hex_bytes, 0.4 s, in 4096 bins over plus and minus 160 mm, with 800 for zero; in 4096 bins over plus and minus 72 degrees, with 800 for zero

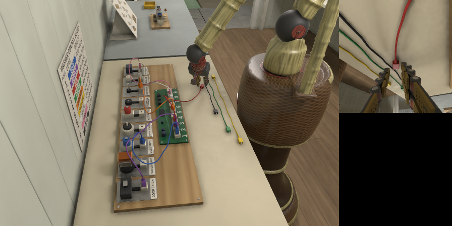R 156 764 1227, 19 82 53, -94 0 34, 27. Base. Camera 807, -1 62 79, 100 1 0

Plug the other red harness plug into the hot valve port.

8497F98917F17FA7F5CB6800800800
